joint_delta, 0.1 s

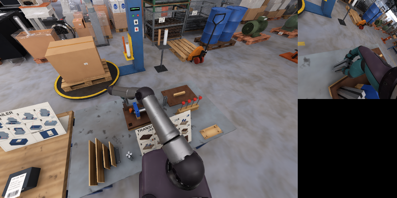R joints -25 81 34 42 101 -64 -81, 686 348 933, 0 0 -100, 87 -50 0, 24, tips 15 26 124, 24 65 126, 6 65 125, -10 40 61, -21 40 55. Torso joints 820. Base. Camera 20 152 1701, 63 -4 -77, -6 -100 0

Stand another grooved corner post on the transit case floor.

R529424516573507487487485t502521494i499488496m500491496r500501497l500500498
